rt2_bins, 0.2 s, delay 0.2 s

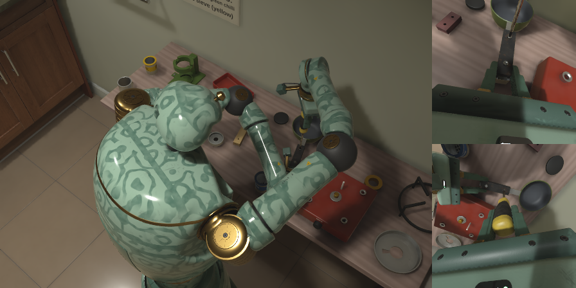R 517 3 215, 1 0 -100, 49 87 1, 28. L 458 -35 53, 67 43 -61, 54 -84 0, 25. Base. Camera -176 -598 1308, 31 51 -81, 83 -56 -4

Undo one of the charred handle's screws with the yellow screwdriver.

0 128 128 128 128 128 186 254 128 128 128 128 128 128 255 128 128 128
